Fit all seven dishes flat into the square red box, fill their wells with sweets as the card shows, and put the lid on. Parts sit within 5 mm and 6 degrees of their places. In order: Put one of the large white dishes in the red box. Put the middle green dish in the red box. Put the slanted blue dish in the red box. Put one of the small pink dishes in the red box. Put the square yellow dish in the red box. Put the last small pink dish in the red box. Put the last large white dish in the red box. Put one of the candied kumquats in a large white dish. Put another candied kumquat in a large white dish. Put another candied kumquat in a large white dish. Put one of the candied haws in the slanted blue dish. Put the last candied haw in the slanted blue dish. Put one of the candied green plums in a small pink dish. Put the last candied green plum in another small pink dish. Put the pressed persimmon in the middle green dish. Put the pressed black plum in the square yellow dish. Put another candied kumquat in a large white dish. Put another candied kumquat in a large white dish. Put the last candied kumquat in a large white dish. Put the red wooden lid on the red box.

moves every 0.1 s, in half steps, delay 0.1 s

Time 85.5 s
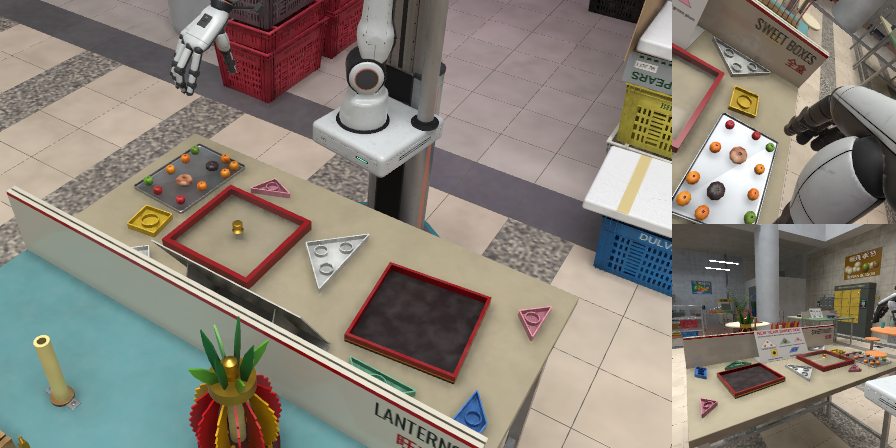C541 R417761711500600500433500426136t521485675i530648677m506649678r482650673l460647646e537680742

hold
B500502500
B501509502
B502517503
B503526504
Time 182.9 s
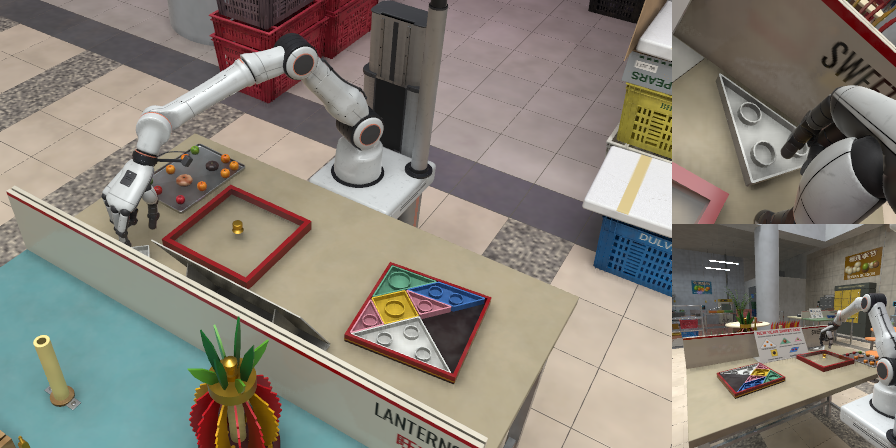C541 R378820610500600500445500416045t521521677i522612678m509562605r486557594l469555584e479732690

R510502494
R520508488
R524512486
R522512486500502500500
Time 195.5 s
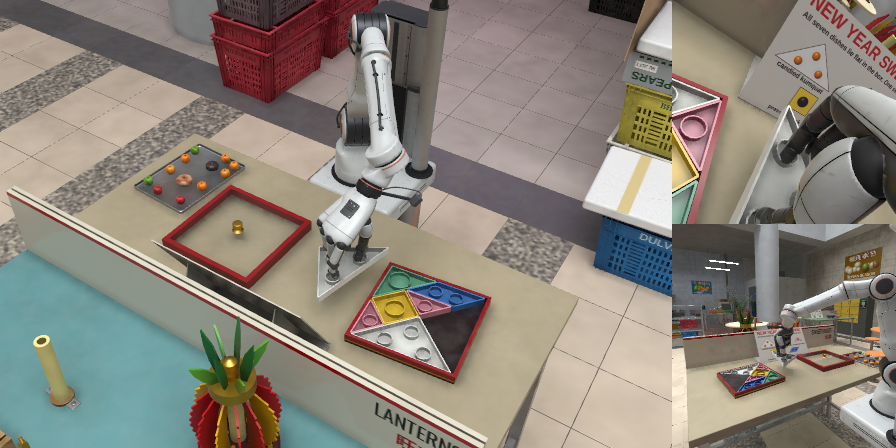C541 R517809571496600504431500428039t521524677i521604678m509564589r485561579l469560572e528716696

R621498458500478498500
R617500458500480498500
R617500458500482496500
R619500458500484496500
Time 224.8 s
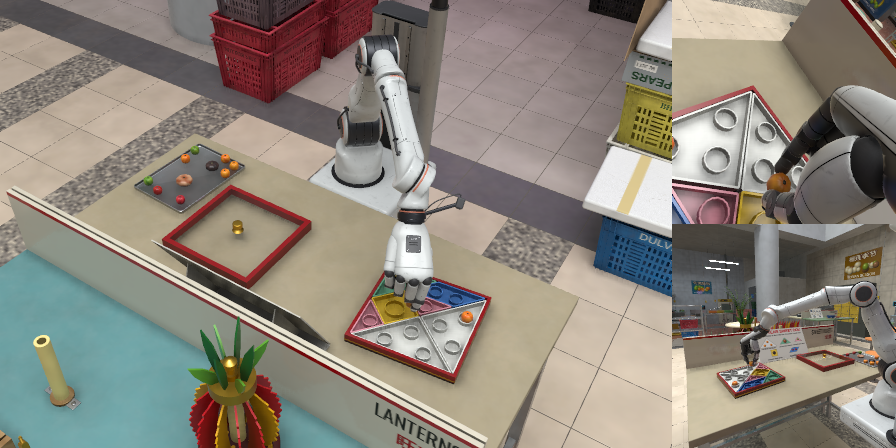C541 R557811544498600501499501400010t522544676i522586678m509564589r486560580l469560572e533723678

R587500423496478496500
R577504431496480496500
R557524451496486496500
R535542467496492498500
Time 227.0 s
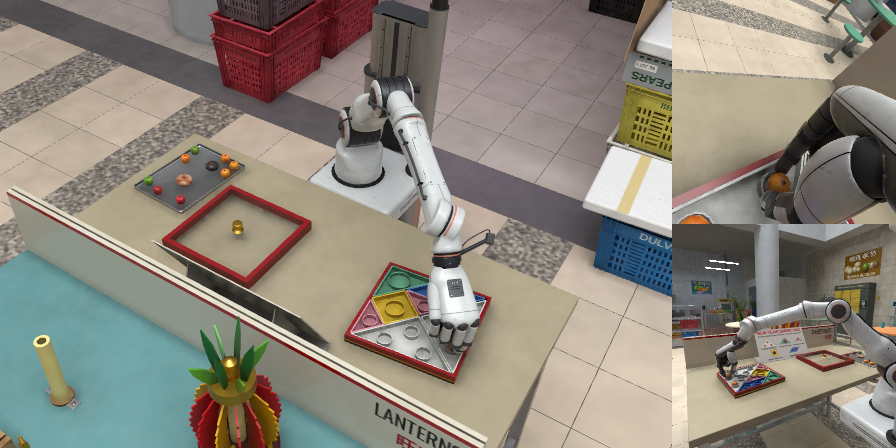C541 R578823525500600500518500402011t522542677i522587679m509562598r486559587l469557578e542740656

Rm499500502
Rr500500502l501500501
Rl501500501
Rm500500501
hold
R498496504
hold
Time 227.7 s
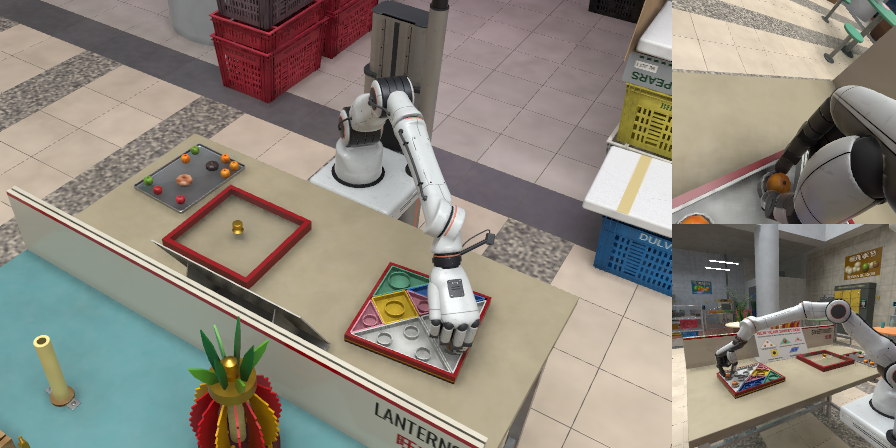C541 R578824525500600500518500402011t522543676i522587678m509562600r486558589l470556581e542740656

hold
hold
R500496502500504500500t500502500i500498500
R500496502500506500500t500501500i500499500
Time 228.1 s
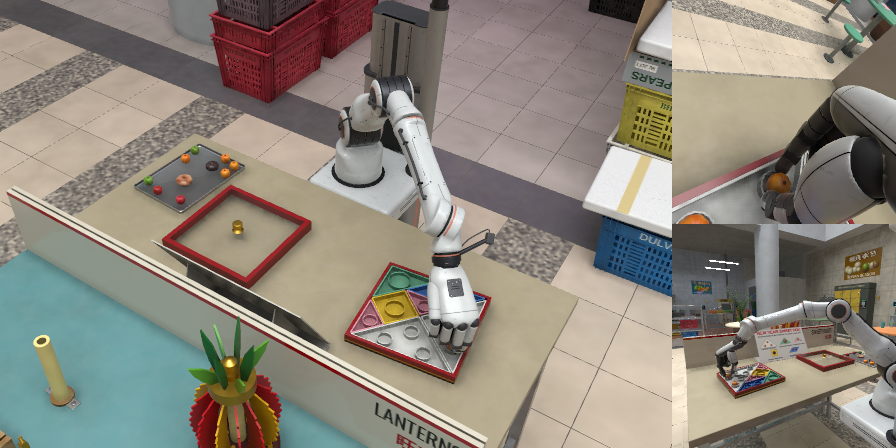C541 R578823526500600500517500401011t522543676i522587678m509562600r486558589l470556581e542740656

Rt500499500i500500499
R500496502t500499500i500501500
R500482502t500498500i500502500
R498468504t500498500i499503500
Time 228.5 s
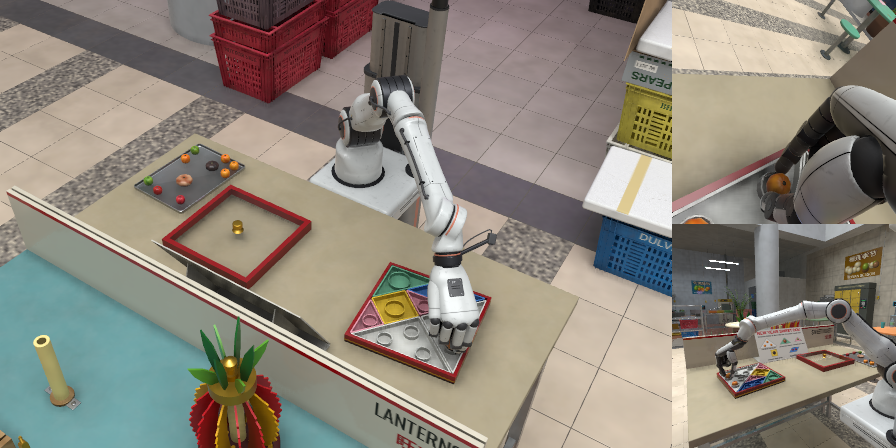C541 R578823525500600500515500401013t522541677i522588679m509562601r486558589l470556581e542740656

R486464514t500494500i499508500m500500501r500500501l500500501
R472470526500502500500t500491500i499512500m500500503r500499502l500500502
R451480545500508500500t500494500r500500503l500500502
R433492561500516500500m500500503r500500503l500500502
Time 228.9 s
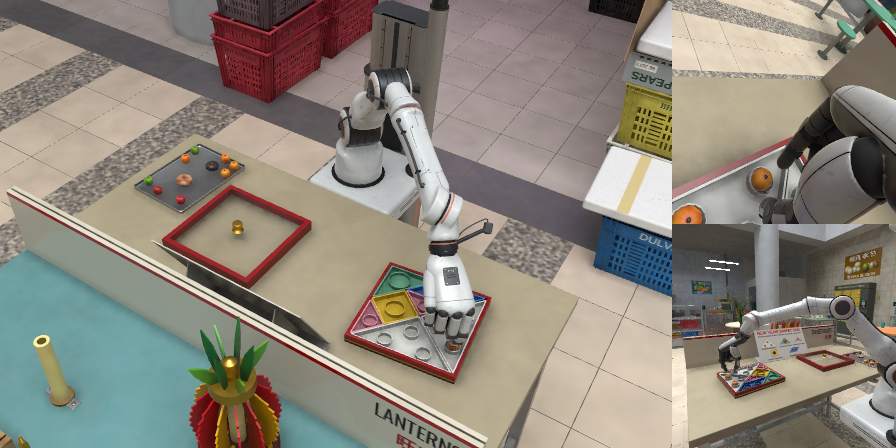C541 R574816529500600500514500401025t521534677i521598678m509562603r486558591l470556582e540736659

R417498575500522500500r500499502
R411498581502524500500l501499501
R407498585502524500500
R407498585502524502500
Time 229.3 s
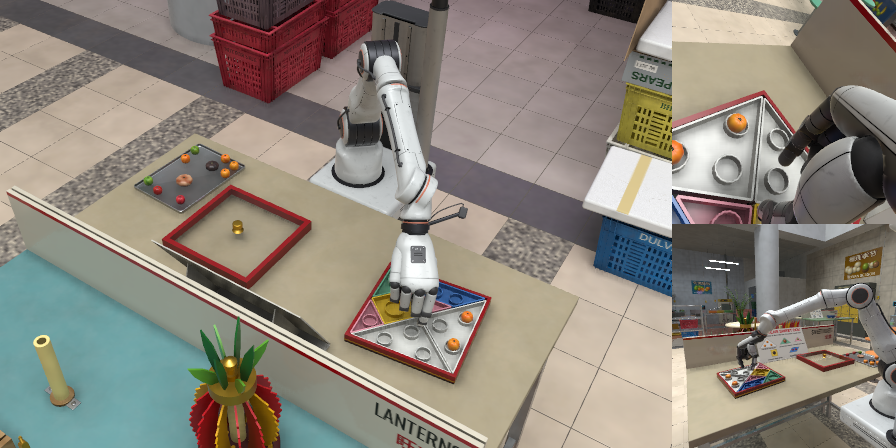C541 R556816545501600499497499400028t521532677i521601678m509562605r486557593l470555584e534725675

R405498587502524502500l500500501
R407498585504524502500m500500501
R407498587504526502500
R407498587504526502500
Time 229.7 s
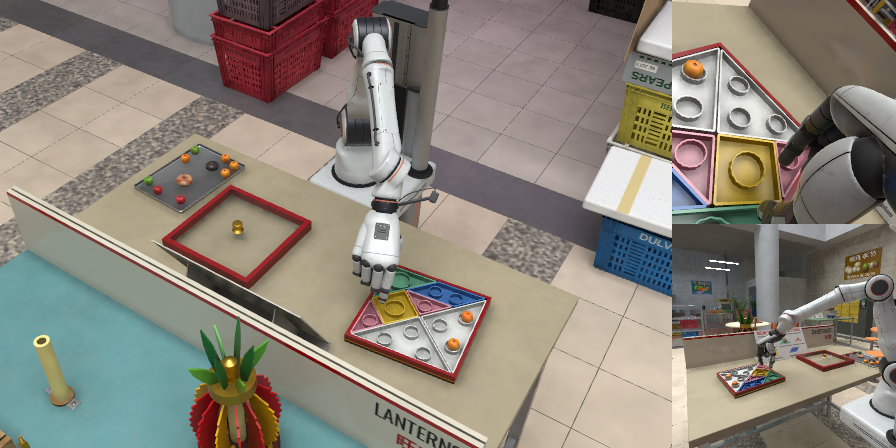C541 R535816563501600499479499402028t521532677i521601678m509562605r486557593l470555585e529717692

R409498585504524502500
R409498585504524502500
R405498589502524504500
R409498587502524502500
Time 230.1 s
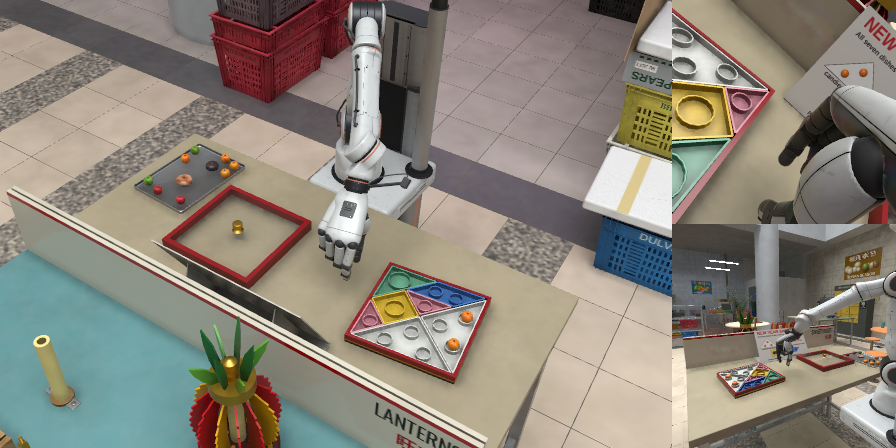C541 R516816581501600499462499408028t521532677i521601678m509562606r486557593l470555585e526714709

R407500589504526502500
R407498587504526502500
R407498589504526502500
R411498587502524502500
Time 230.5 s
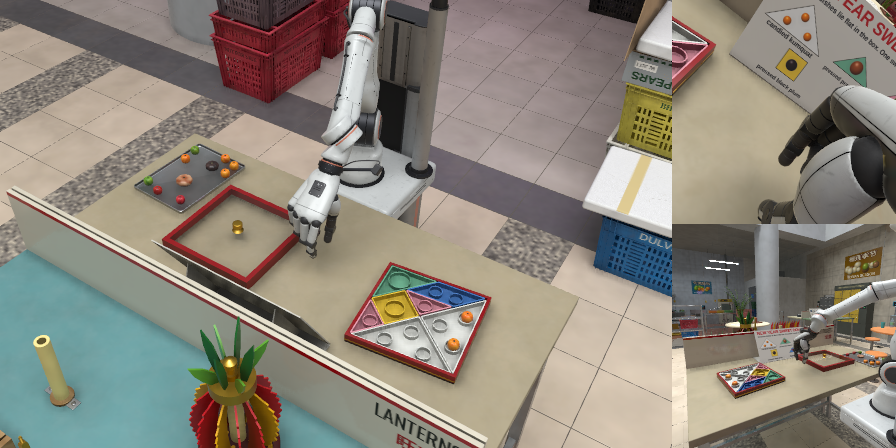C541 R496816600501600499445500416028t521532677i521601678m509562606r486557593l470555585e527714724

R411500587502524504500
R409500589504524504500
R409498589504524502500
R409498589504526502500
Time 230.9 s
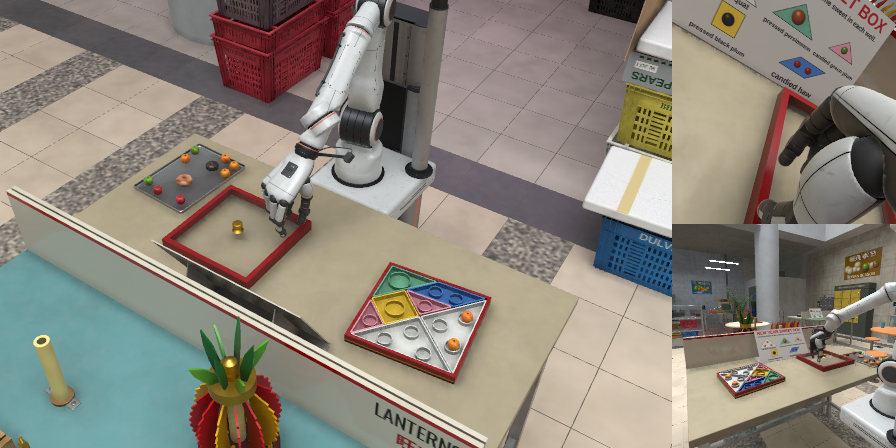C541 R476816619501600499431500427028t521532677i521601678m509562606r486557593l470555585e533716735

R411498591504526502500
R411500593504524502500
R409498591502524504500
R411498591502526504500
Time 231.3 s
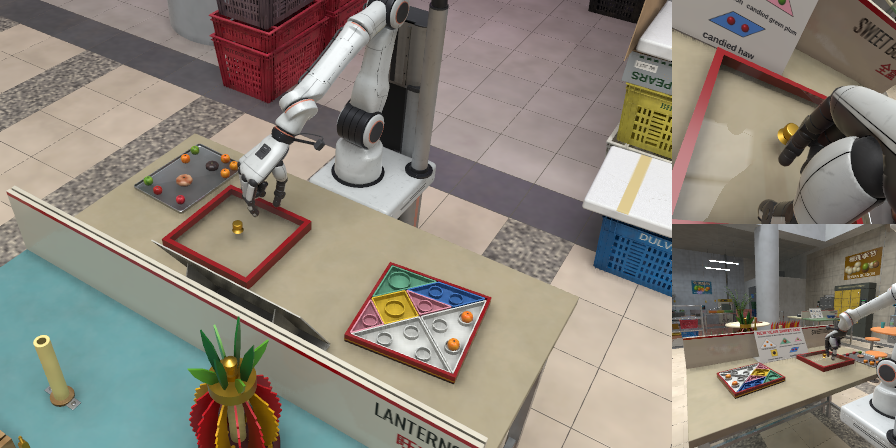C541 R457816638501600499419500441028t521532677i521601678m509562606r486557593l470555585e542717737

R413498591504524502500
R409498593504524502500
R411498591504524504500
R411498595504526504500
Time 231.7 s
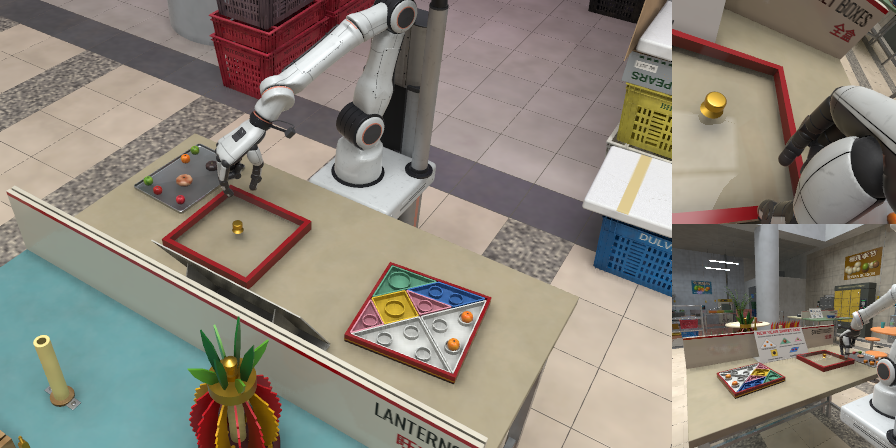C541 R438816658501600498410501457028t521532677i521601678m509562606r486557593l470555585e547717731

R413498593504526502500
R413500593504524502500
R413500593504524504500
R411498597504524504500
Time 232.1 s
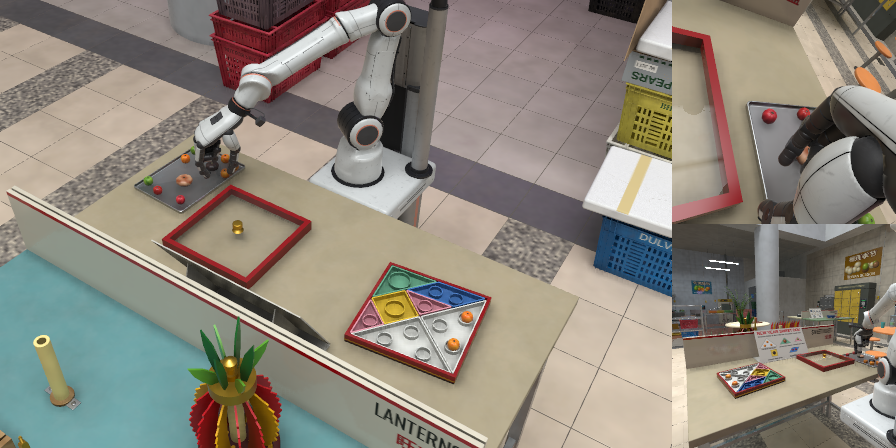C541 R420816677501600499404501473028t521532677i521601678m509562606r486557593l470555585e542715723

R415498595504524502500
R417498593504524502500
R421498587504522504500
R429500579502520504500
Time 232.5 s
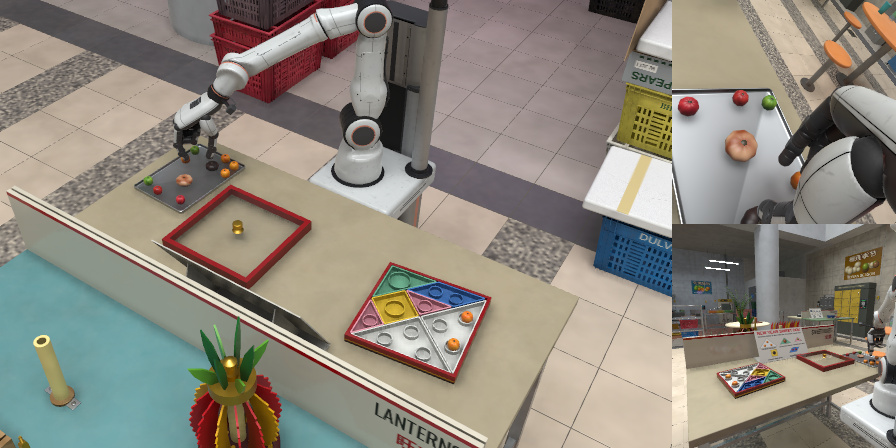C541 R402816697501600499400501491028t521532677i521601678m509562606r486557593l470555585e530714718

R449508559502516502500
R467514539504510502500
R484510518
hold
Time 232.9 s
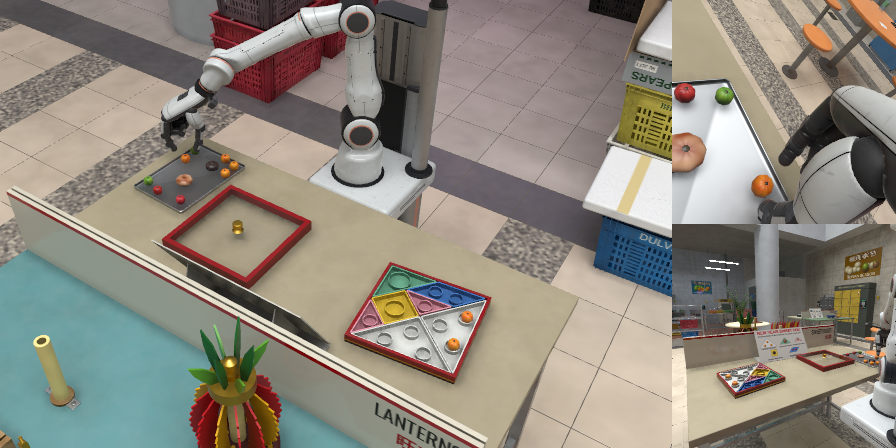C541 R392818708501600499400501500028t521532677i521601678m509562606r486557593l470555585e520714717

hold
hold
hold
hold
